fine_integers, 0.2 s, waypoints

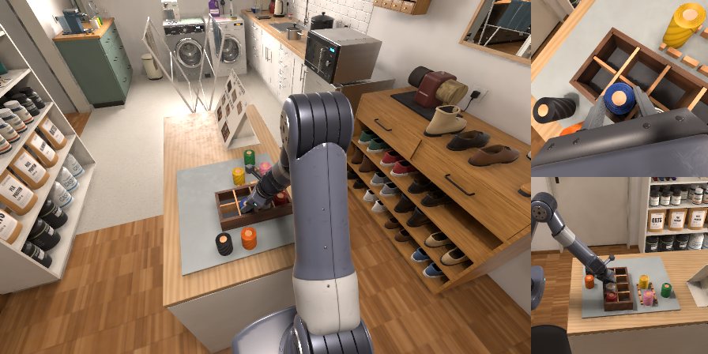R 545 40 89, 33 43 -84, 79 -61 0, 51. Base. Camera 19 130 749, 68 -21 -70, -29 -96 0
54471,4026,8859,-25024,-12364,-7444,5056,0,0,0

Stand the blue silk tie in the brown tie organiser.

54496,3992,8806,-25056,-12390,-7455,6557,-2,5,-1
